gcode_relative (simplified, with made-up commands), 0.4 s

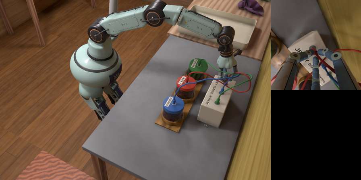R 713 67 171, 26 1 -96, 50 -86 13, 14, tips 0 -13 147, 12 7 147, -15 8 147. Base. Camera 775 -1044 1106, -34 61 -71, 88 48 0

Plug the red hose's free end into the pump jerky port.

G91 G1 X0.0 Y0.0 Z0.0 A0.0 B0.0 C0.0 S7.5
M100 (thumb) 0.0 -4.0 -0.8
M100 (index) 0.8 0.2 -0.7
M100 (middle) 5.0 -2.9 -0.5
